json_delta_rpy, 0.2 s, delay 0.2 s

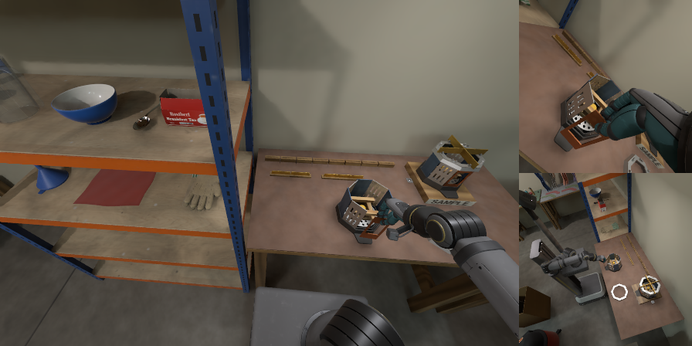R 351 -157 141, 8 0 -100, 100 1 8, 0, tips 13 34 104, 18 45 105, 3 44 105. Base. Camera 18 165 668, 68 6 -73, 9 -100 0

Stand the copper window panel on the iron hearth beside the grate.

{"arm": {"position": {"x": 4.4, "y": 0.4, "z": -0.7}, "rotation": {"roll": -0.3, "pitch": 0.0, "yaw": 0.3}}}
